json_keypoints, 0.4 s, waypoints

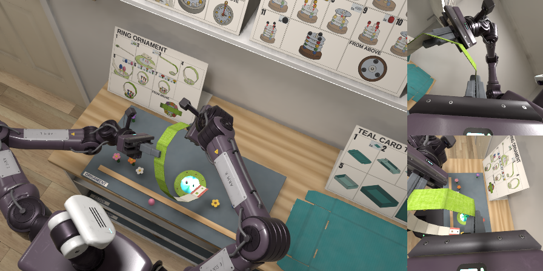R 535 -16 1225, 18 50 -85, 98 -4 19, 1. L 409 27 1236, -10 -94 34, -69 31 66, 0. Base. Camera -43 -370 2398, 43 23 -87, 46 -89 -1
{"right": {"points": [513.3, -75.9, 1326.2, 525.3, -15.6, 1222.7, 545.5, -16.5, 1226.5]}, "left": {"points": [421.7, 139.6, 1195.7, 402.2, 30.6, 1243.0, 416.2, 24.2, 1229.6]}, "base": [0.0, 0.0, 0.000]}

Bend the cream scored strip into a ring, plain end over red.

{"right": {"points": [495.3, -41.1, 1338.0, 523.4, -11.7, 1224.7, 542.7, -12.2, 1231.1]}, "left": {"points": [430.0, 147.9, 1162.1, 399.6, 55.9, 1233.7, 409.6, 44.6, 1220.6]}}
